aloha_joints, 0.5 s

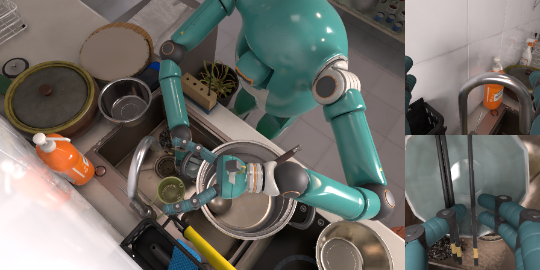R joints 81 14 -78 67 72 -77 34, 446 61 104, -5 1 -100, 80 60 -4, 12, tips 0 -15 146, 12 14 147, -12 14 147. L joints 47 79 -1 112 -96 35 -84, 577 260 651, 82 -57 -7, -57 -82 -3, 126, tips 0 75 145, 12 -74 147, -12 -74 147. Torso joints 458. Base. Camera 640 433 1228, -25 -34 -91, -85 52 4
[0.815, 1.372, -0.012, 1.960, -1.671, 0.608, -1.462, 1.00, 0.000, 0.075, 0.145, 0.012, -0.074, 0.147, -0.012, -0.074, 0.147, 1.407, 0.240, -1.366, 1.174, 1.258, -1.341, 0.595, 0.10, 0.000, -0.015, 0.146, 0.012, 0.014, 0.147, -0.012, 0.014, 0.147, 0.458, 0.000, 0.000, 0.000]

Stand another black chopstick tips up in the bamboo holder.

[0.815, 1.371, -0.011, 1.960, -1.671, 0.608, -1.463, 1.00, 0.000, 0.075, 0.145, 0.012, -0.074, 0.147, -0.012, -0.074, 0.147, 1.395, 0.227, -1.372, 1.148, 1.247, -1.325, 0.584, 0.05, 0.000, -0.010, 0.146, 0.012, 0.009, 0.147, -0.012, 0.009, 0.147, 0.458, 0.000, 0.000, 0.000]
